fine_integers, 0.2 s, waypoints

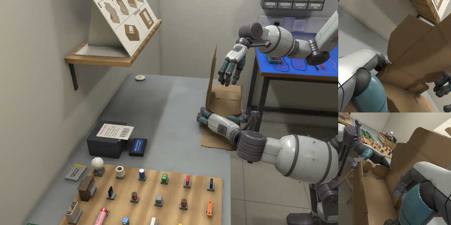R 546 -122 896, 13 27 -96, 55 78 29, 52, tips 21 22 153, 30 94 155, 6 94 154. L 572 73 845, -11 -96 -24, -99 11 1, 119, tips 20 26 144, 30 -140 146, 6 -141 147. Base. Camera 626 1035 1467, 14 -82 -55, -99 -17 -1
54556,-12205,89603,9172,29258,4597,5187,2119,2166,15334,2959,9411,15474,571,9376,15412,57227,7293,84516,12960,-14388,9985,11900,2008,2572,14422,2990,-14045,14606,568,-14076,14709,0,0,0

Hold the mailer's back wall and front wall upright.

54069,-15330,88603,12756,28406,5898,5229,2123,2137,15334,2955,9433,15477,574,9381,15407,57247,7387,84342,12967,-14475,10086,11900,2008,1872,14722,2990,-13445,14906,568,-13776,14909,2,-3,0
